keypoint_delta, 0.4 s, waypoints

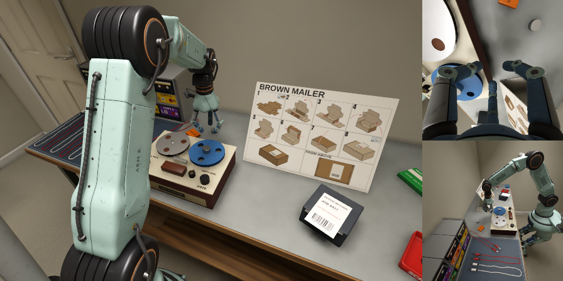R -51 501 660, 0 100 -1, 93 0 37, 42, tips 0 -29 146, 25 15 146, -25 15 146. Base. Camera 1454, -6 65 76, 100 8 0

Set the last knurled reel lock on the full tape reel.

R505521555537500466462500537t500500500i500500500m500500500 B500500500
